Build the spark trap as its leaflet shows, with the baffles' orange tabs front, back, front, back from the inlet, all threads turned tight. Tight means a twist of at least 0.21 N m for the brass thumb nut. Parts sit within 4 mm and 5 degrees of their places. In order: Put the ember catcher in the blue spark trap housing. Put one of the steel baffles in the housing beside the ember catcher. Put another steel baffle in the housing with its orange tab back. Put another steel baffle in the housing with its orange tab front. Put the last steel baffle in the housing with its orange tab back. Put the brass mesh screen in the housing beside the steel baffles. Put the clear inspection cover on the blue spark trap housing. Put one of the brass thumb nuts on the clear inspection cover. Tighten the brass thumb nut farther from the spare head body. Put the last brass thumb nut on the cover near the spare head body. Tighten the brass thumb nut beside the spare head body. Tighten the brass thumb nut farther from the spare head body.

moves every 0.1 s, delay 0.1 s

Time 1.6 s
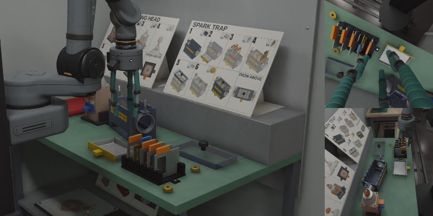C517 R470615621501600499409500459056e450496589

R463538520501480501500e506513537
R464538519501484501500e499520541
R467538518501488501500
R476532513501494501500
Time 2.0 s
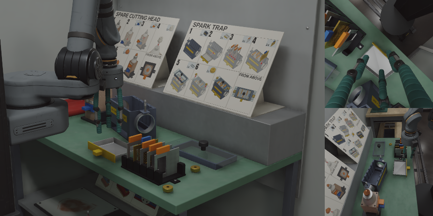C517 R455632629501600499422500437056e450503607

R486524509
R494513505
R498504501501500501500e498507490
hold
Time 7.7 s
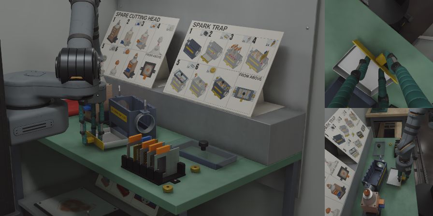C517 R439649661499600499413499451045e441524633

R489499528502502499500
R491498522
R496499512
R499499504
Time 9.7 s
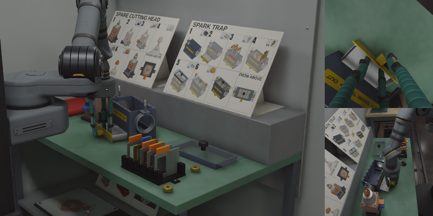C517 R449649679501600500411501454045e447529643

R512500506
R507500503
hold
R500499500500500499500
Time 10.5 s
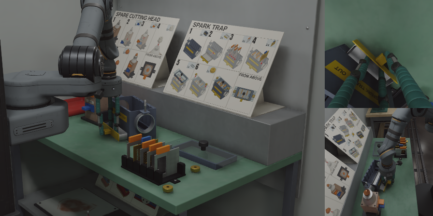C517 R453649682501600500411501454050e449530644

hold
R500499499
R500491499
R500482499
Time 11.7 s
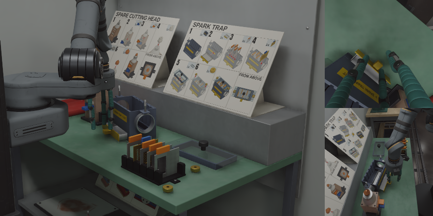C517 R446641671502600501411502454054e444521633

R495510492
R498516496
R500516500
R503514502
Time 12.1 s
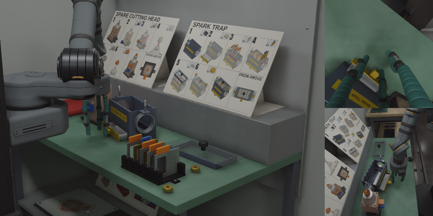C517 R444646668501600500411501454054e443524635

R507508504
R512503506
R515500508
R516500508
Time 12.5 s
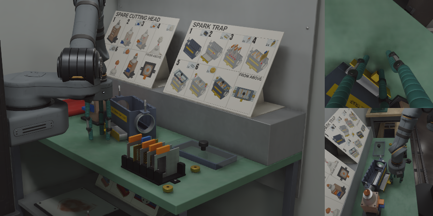C517 R447649670501600500411501454054e446527637

R515500508
R513500508
R508500505
hold
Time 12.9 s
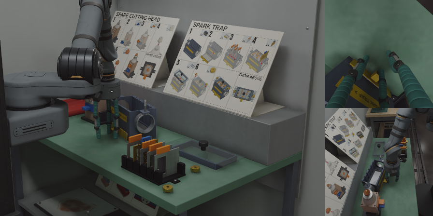C517 R453649673501600500411501454054e449528638

hold
R499491499500500500471
R497483497
R498480495
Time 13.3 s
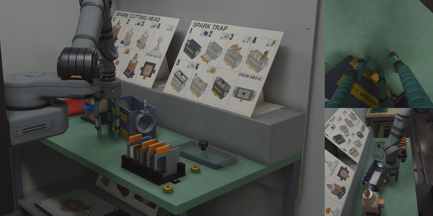C517 R453647673501600500411501454052e449525637

R502483490
R509483481500497500500
R515482470500492500500
R520480460500486500500
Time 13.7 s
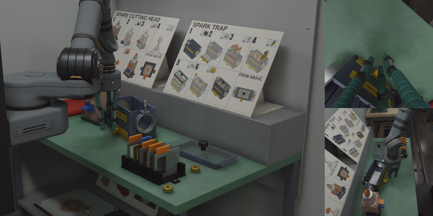C517 R455639667501600500413501451025e450518627

R523480454499482501500
R524481451499479501500
R525481451499476500500
R524482451499476500500
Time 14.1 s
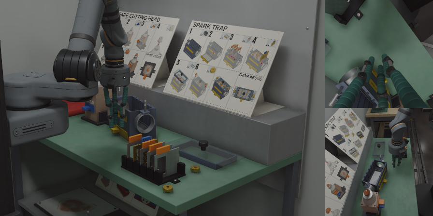C517 R465630647501600501430501429025e455508609

R524482451498477501500
R525483450498478501500
R525485450499480500500
R522488455499486500500
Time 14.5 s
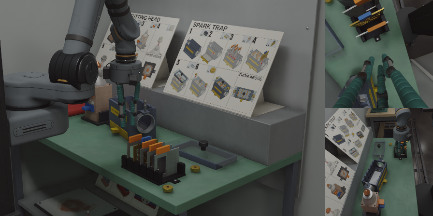C517 R475622626500600501458501409025e457502590

R519492462499491500500
R513498475e500502481
R508502485e501503491
hold
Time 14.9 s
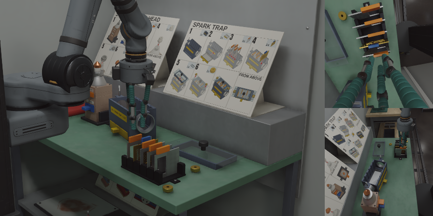C517 R482620611500600501469501405025e457502581

R501501499
hold
R500500500
R500501500
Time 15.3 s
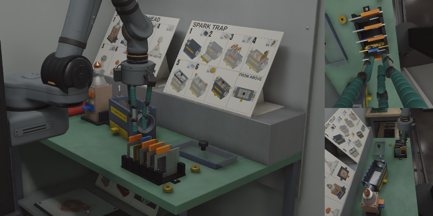C517 R482620610500600500469500405025e457502581

R500511500
R499521500499500500500
R499525500
R500523501
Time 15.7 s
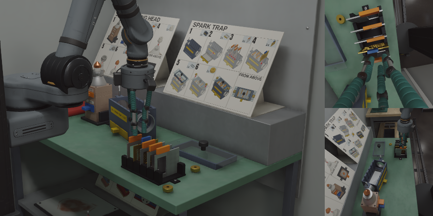C517 R482626610500600499469499405025e461505586

R500513500
hold
hold
R500500500
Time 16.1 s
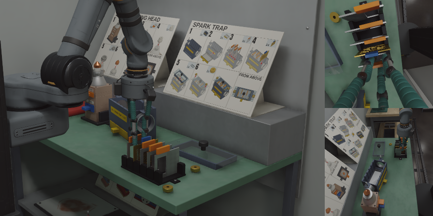C517 R482631610500600499469499405025e463506588

R501501500500500500475
hold
R500500500
hold
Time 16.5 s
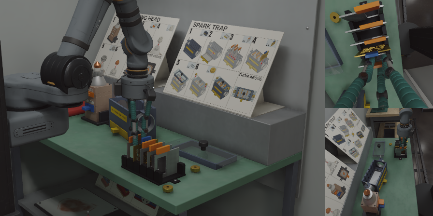C517 R482631610500600499469499405015e463507588

hold
hold
R500497500
R500487500
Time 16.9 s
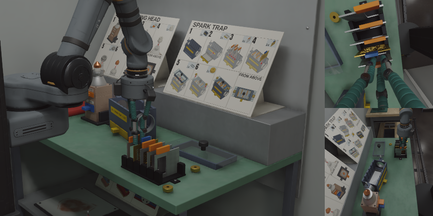C517 R482631610500600499469499405014e463506588

R501475500
R500461500
R500452501
R499452504500501500500
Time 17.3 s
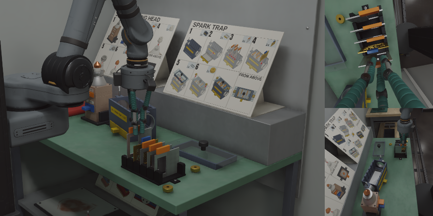C517 R482618611500600500469500405014e455500579

R498458510500502499500
R497464518500502499500
R495468525500502500500
R492473533500503500500
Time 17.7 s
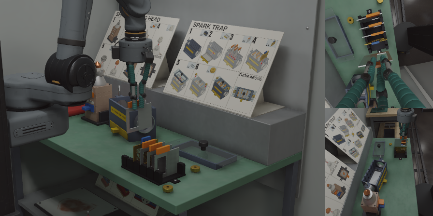C517 R481601616501600500466501406014e449498575

R491477541501504499500
R489483551501504498500
R487487558501504498500
R486492562502505498500
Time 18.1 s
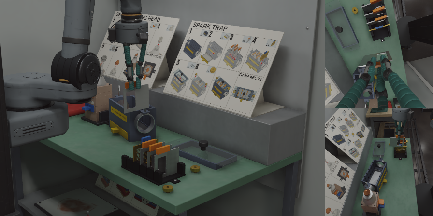C517 R477591635503600501461502408014e450498587

R486495564503505498500
R485498564502505498500
R485499565502505498500
R486501565503505498500e499515550
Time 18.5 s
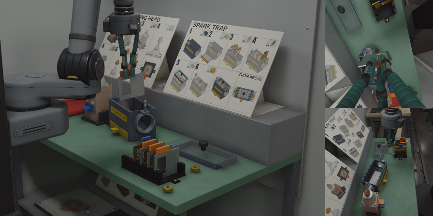C517 R471590662506600501454504411014e452502609

R486503564503505498500
R486506562503504498500
R487510560503503499500
R489514550502502499500
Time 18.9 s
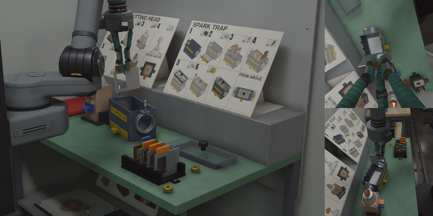C517 R465591689508600503448507415014e450510633

R492517537
R496517521
R499516510
R500509504
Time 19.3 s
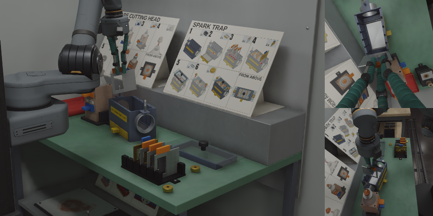C517 R461599704509600504447508416014e448516643

R500503501
hold
hold
R502501498501500500500
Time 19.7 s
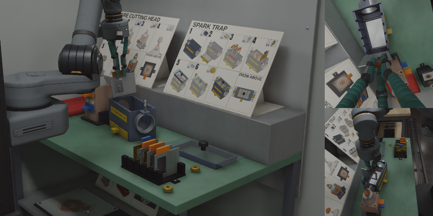C517 R461600704509600504447508416014e448516643

R503503497
R502504497
R499505498
R498506499
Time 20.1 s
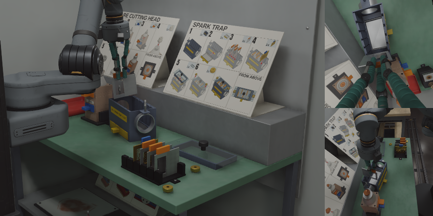C517 R462602703509599505447509416014e449516642

R498506499
R498505499
R498505499
R499506499500500501500
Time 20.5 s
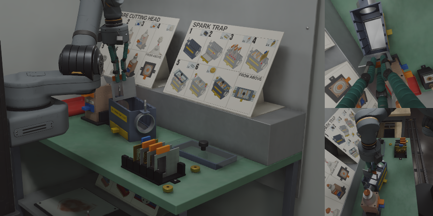C517 R461605703509599505447509416014e449517642

R501507500499500502500
R502509501498500504500
R503511502497500505500
R503516502497500505500
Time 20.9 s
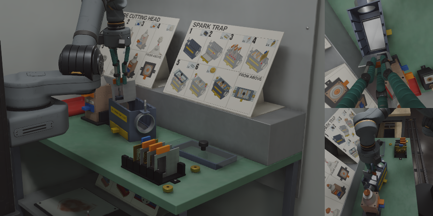C517 R462609703504600503447505416014e451519645

R503519502498500504500
R502522501499500503500
R501522500
R501520500
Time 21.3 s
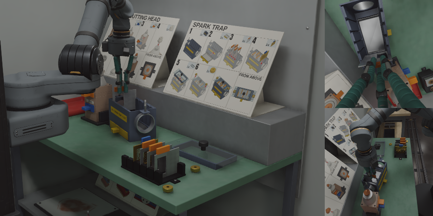C517 R463618704499600500446500416014e454524649

R500516500e502511502
R500512499
R500508500
hold
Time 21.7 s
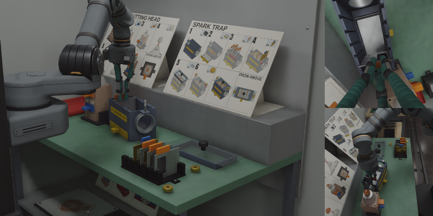C517 R463624704499600501446500416014e454528650

hold
hold
hold
R500500499500500500511
hold
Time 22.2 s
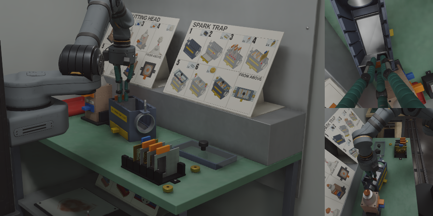C517 R463624704499600501446500416014e454528650

R500500500
hold
hold
hold
R500494500
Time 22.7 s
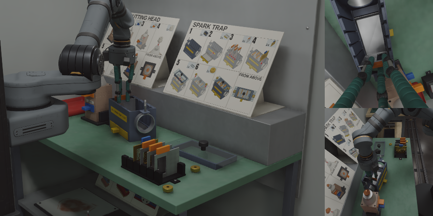C517 R463624704499600501446500416025e454528650

R500484500
R500476499
R501474496
R502477491
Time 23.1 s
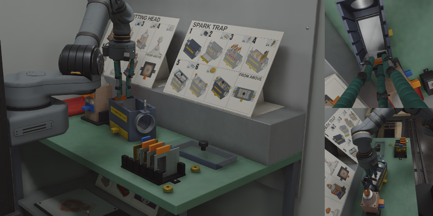C517 R463617704499600501446501416025e454523647

R505483484
R508490473
R512496460499498500500
R514500450500497500500
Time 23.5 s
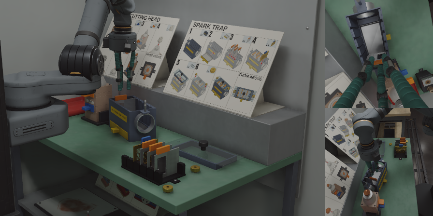C517 R466611695499600501447501415025e455517637

R515502445500496500500
R517503441499495500500
R517504441499495500500
R517504441499495501500
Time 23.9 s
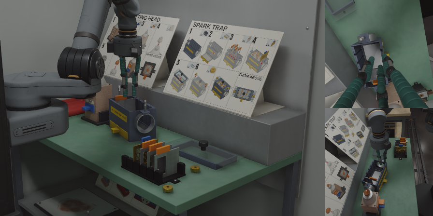C517 R473612670500600501452501412025e458510617

R516504440499495501500
R517504440499495500500
R517504441499494500500
R517504441498494500500
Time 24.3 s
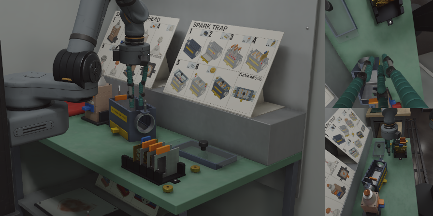C517 R480614644500600502460501409025e459505598

R517504441498495500500e500496462
R517504440499496500500
R516504441500497500500
R515506446499497500500
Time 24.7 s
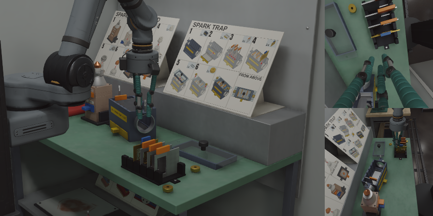C517 R487615618500600501467501406025e459503582

R514508453
R510509465
R506510479
R503508490
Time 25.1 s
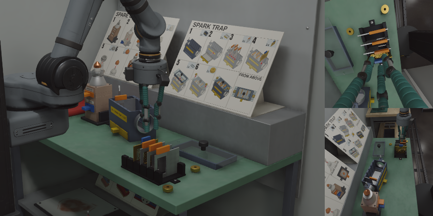C517 R492619600500600501469500405025e460503575

R502504497
hold
hold
R500510499
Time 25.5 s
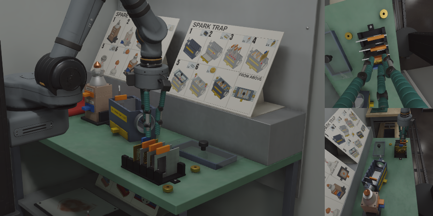C517 R493621599500600500469500405025e461503575

R501521499
R501525499
R500522500
R499513500
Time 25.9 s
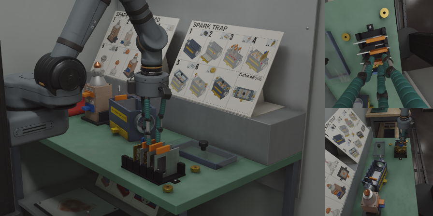C517 R493629598500600500468500405025e467508579

R500504500
hold
hold
R500500500500500500475
hold
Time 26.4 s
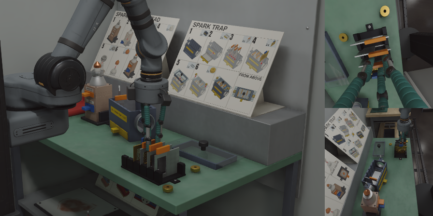C517 R493631598500600500469500405025e467508579

hold
hold
hold
hold
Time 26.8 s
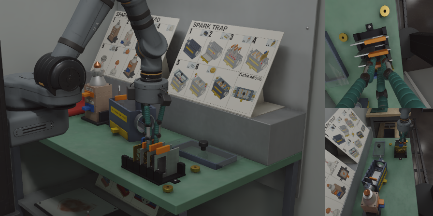C517 R493631598500600500469500405015e467508579

hold
hold
R500493500
R500482500
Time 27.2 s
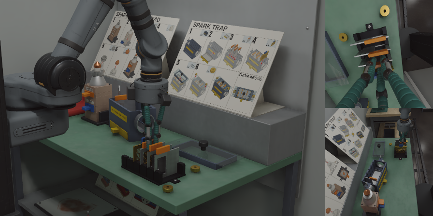C517 R493631598500600500469500405014e466508579

R500469500
R500458501
R500456503500505500500
R499462507500513500500
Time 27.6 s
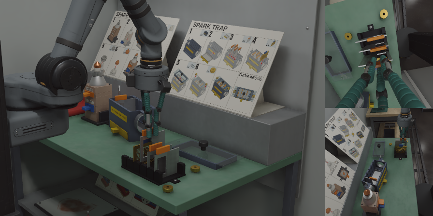C517 R493616599500600500468500405014e457501572

R498468513500518500500
R496473518500521500500
R495477521500523499500
R495479524500526499500
